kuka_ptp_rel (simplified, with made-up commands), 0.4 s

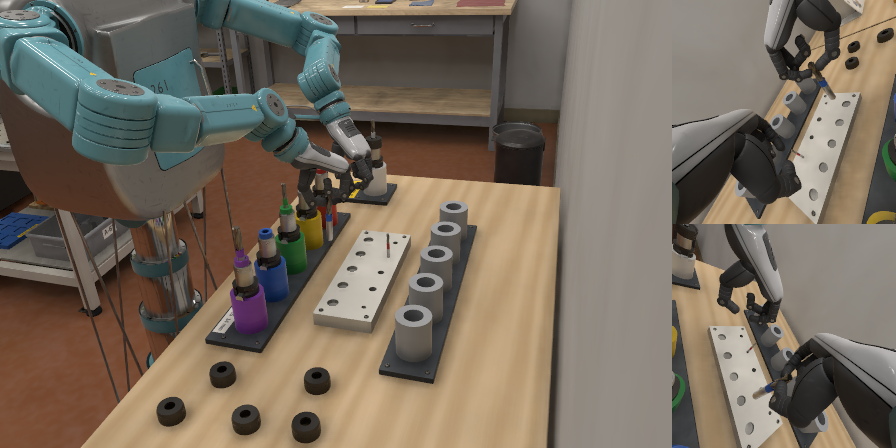R joints 82 35 -104 113 40 -54 64, 441 -59 194, 1 0 -100, 84 54 1, 1, tips 18 34 106, 19 57 108, 7 45 63. L joints 63 38 -86 112 36 -60 52, 440 82 169, -1 0 -100, -86 50 1, 9, tips 18 -30 106, 18 -64 108, 6 -43 74. Torso joints 476. Base. Camera 805 -1008 702, -31 83 -47, 95 32 -6

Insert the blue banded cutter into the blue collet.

R: PTP_REL {A1 3.16, A2 6.45, A3 0.24, A4 9.10, A5 2.29, A6 -1.80, A7 -1.44}
R: GRIP(0.0)
L: PTP_REL {A1 -2.68, A2 -10.42, A3 -0.94, A4 -23.54, A5 -0.21, A6 10.54, A7 -4.61}
L: GRIP(8.6)
SET_torso({t1 1.1})
